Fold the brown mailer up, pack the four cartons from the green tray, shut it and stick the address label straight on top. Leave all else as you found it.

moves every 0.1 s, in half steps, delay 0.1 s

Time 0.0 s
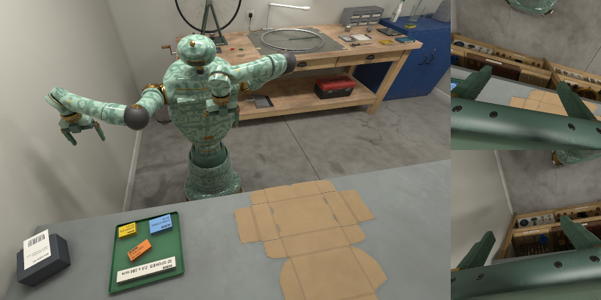C546 R346660422501600500597500522110e415618409 L493644423500600501598500521110e557592457

hold
R500494503 L500494503
R500484503e497492503 L500482503e495476512
R500468503e496482507 L499466504e492458519
R499454504e497472510 L498454506e490448521
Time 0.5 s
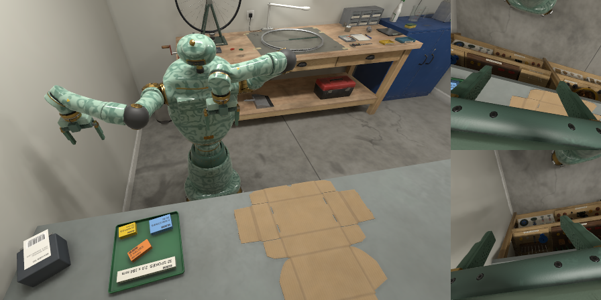C546 R346658422500600500597500522110e414617409 L493642423500600501598500522110e557590458

R499446504498500499500e497462513 L499446504498500499500e489446519
R499448502e498460514 L502446501e490448518
R500454500e500462513 L500452500e493454515
R500460500e501466511 L500460500e494458510
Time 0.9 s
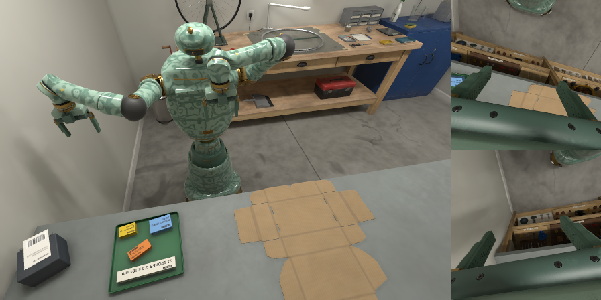C546 R345647423501600499598499522110e414610412 L493631424500600500598500522110e554579463

R500456500e501464511 L500458500e494456510
R500454500e501462511 L502454501e495454512
R502454501e501462511 L502454501e494454510
R502454501e501464511 L500456500e494456510
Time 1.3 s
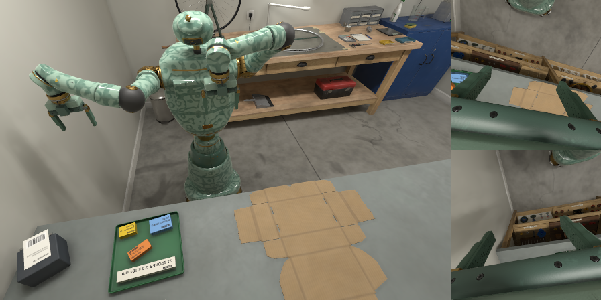C546 R345637422501600499598499522110e414602415 L493621423500600500598500522110e553569465

R500458500e499466510 L500458500e494460508
R498462499e501470508 L500462500e495462506
R500470500e502476507 L501470498e497464503
R501482498502500501500 L501482498502500501500e497476500
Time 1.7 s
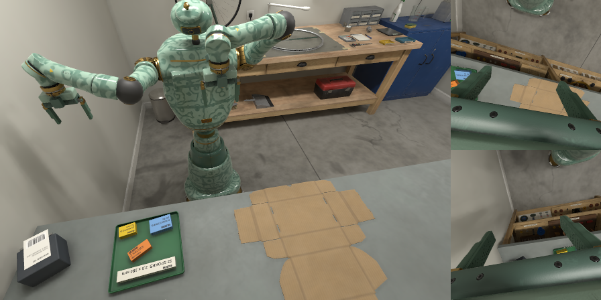C546 R345629422501600499598499522110e414595417 L493613423500600500598500522110e551561466

L500494500
hold
hold
hold
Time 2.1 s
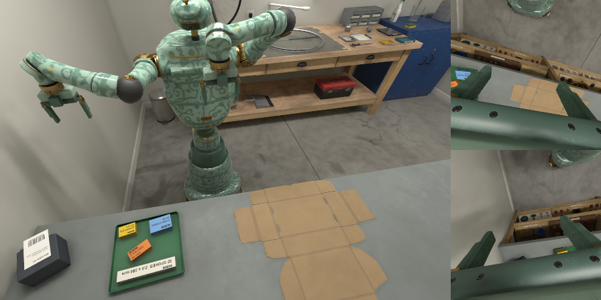C546 R346628422500600500598500522110e414594417 L493612423500600501598500522110e551558466

hold
hold
B502502500
B505505499
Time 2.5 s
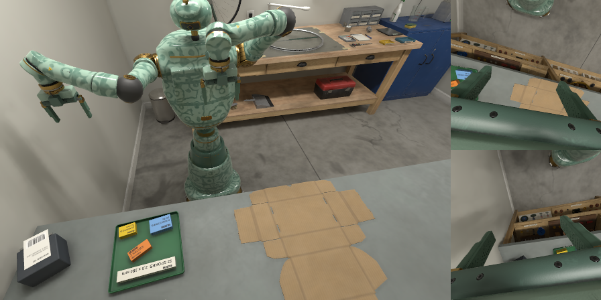C546 R346628422500600500598500522110e414593417 L493612423500600501598500522110e551558467

B507508499
B509510499
B512513499
B514516498
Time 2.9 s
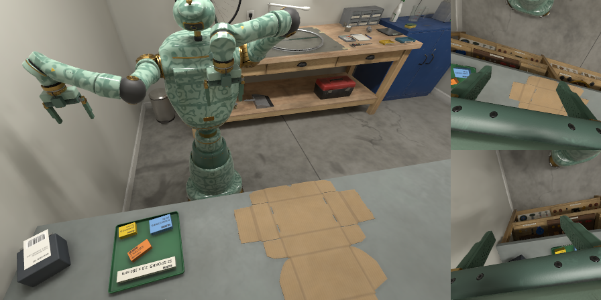C546 R350628420500600500598500522110e417593415 L497612420500600501598500521110e555558464

B516518498
B518520498
B520522498
B522524497
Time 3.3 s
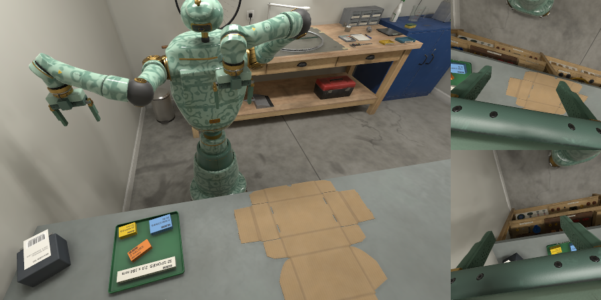C546 R358628415500600500598500521110e425593411 L506612415500600501598500521110e563558459

B523525497
B525527497
B526529497
B527530497
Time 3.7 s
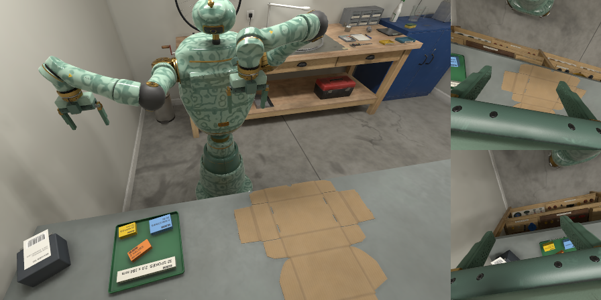C546 R370628409500600500598500520110e437593404 L518612407500600501598500520110e575558451

B528531497
B529532496
B530532496
B530532496
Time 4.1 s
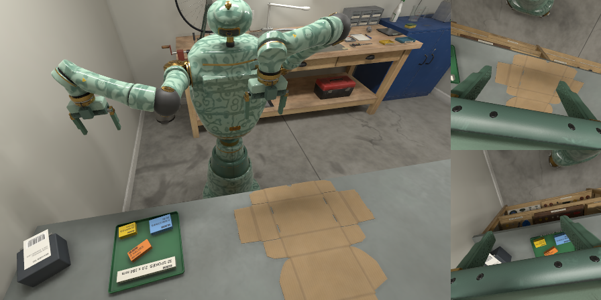C546 R384628401500600500598500519110e451593396 L532612398500600501598500519110e589558441

B529532497
B529533497
B529532496
B529531496
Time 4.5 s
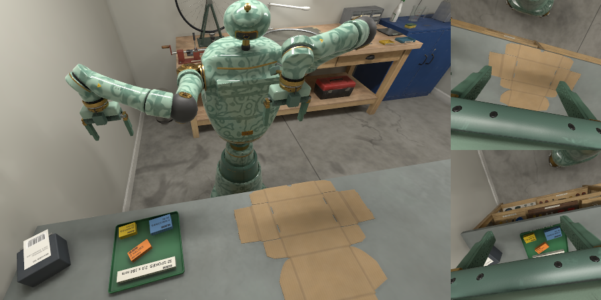C546 R399628393500600500598500518110e465593387 L547612388500600501598500518110e604558431

B528531497
B527530497
B526528497
B525527497
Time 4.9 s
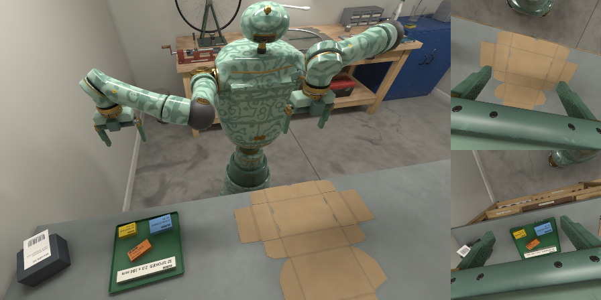C546 R413628385500600500598500517110e479593378 L560612379500600501599500517110e619558421

B523525497
B521523497
B520522498
B518520498
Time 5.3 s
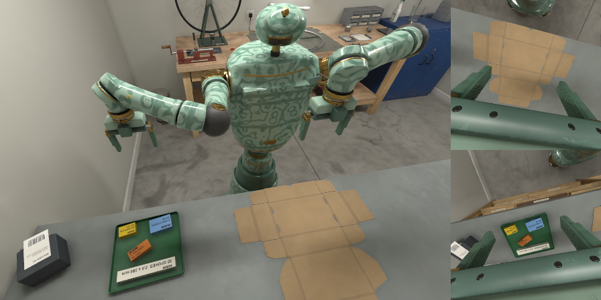C546 R424628378500600500599500517110e490593371 L571612371500600501599500516110e630558412

B515517498
B513515498
B511512499
B509509499
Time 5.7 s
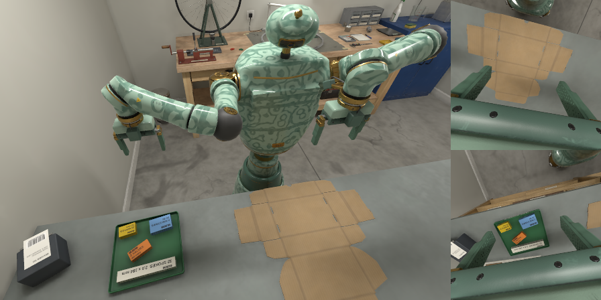C546 R431628374500600500599500516110e498593366 L579612366500600501599500516110e638558406

B506507499
B504505499
hold
hold
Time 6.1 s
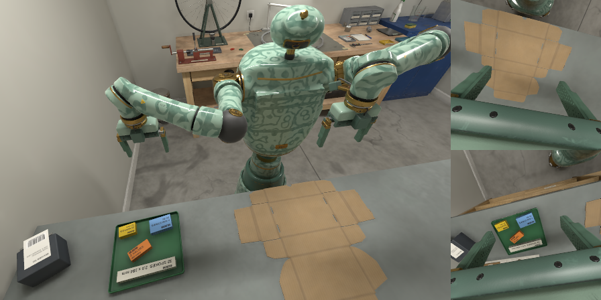C546 R434628372500600500599500516110e502593363 L582612364500600501599500515110e642558404

hold
L540504524500500500474
L582510546500500500460
L601510557500500500460
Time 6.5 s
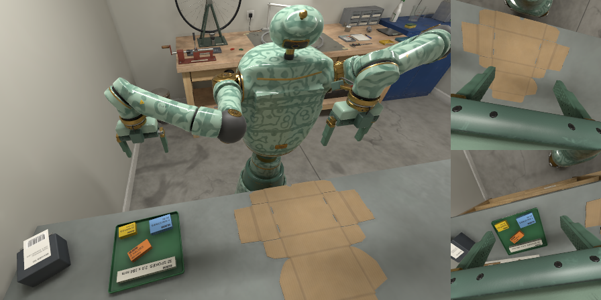C546 R433628372501600500599499516110e502593363 L586613367500600501599500515083e645558405

L600514559500498500465
L592528555
L585546549500500497491
L567572536
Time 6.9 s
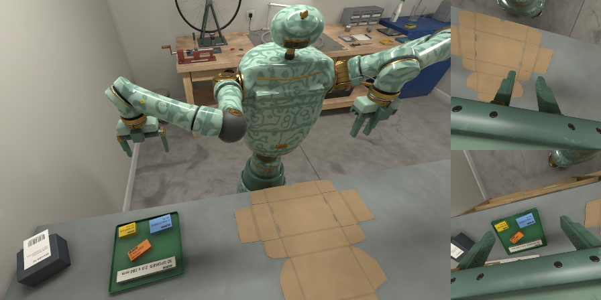C546 R434628372501600500599499516110e502593363 L606617378499600500599501516025e665561417

L546594526501500498495
L530606517
L522610514501500498495
L521610513
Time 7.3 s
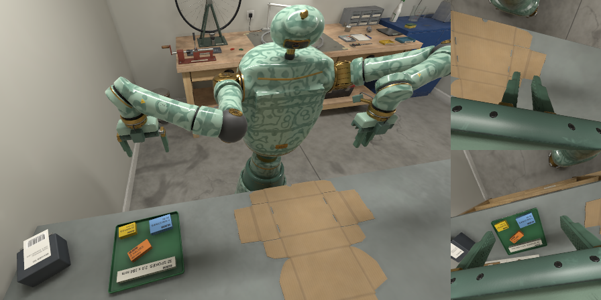C546 R434628372500600500599500516110e502593363 L615637383500600500599500516015e676573421

L521610513500500500495
L521610513
L521610513498498499497
L519608511
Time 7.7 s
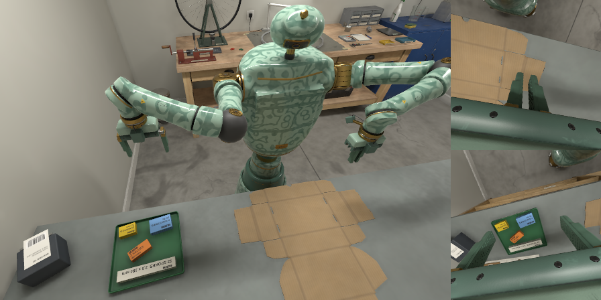C546 R434628372500600500599500516110e502593363 L620661386500600501599500516005e681586418

L519610511500500500495
L522610511
L522604511
L513564509497500500500
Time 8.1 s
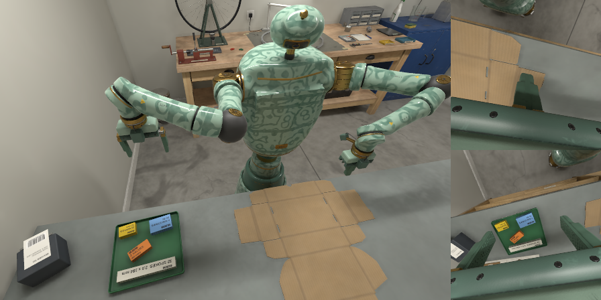C546 R434628372500600500599500516110e502593363 L624684388500600501599500516000e684600417

hold
L500500500
hold
hold
R500498503502500501500
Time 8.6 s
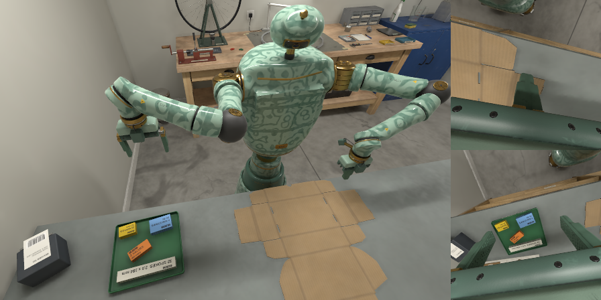C546 R434628372500600500599500516110e502593363 L625689389500600500599500516000e684605418

R495498509505500504500
R489498517509500505500
R482496524515500507500
R478494532522500511500
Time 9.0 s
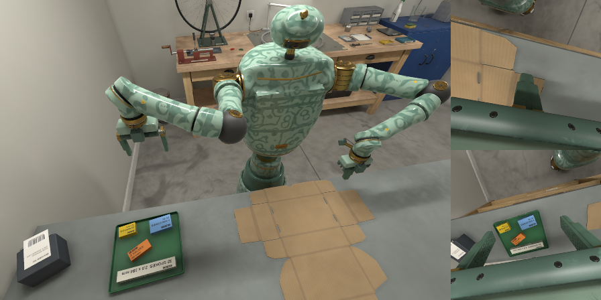C546 R433628374498600503599501516110e502594363 L625689388500600500599500516000e684605418

R475490539528500516500
R471482546533500520500
R469474552537500521500
R468466557544500522500
